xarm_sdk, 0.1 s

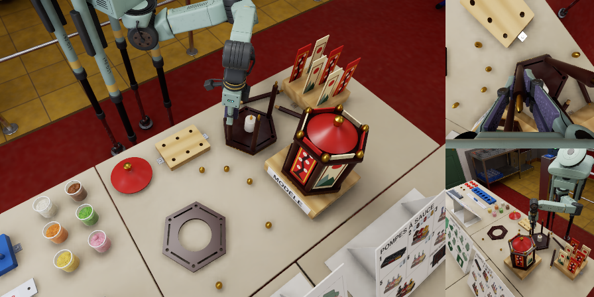R 697 -120 147, -2 -2 -100, -39 92 -1, 16. Base. Camera 1018 -648 902, -30 46 -84, 82 57 2
arm.set_servo_cartesian([697.2, -119.7, 147.3, -179.3, -1.6, -156.9])
arm.set_gripper_position(112)
base.move(0.0, 0.0, 0.0)

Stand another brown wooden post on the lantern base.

arm.set_gripper_position(269)
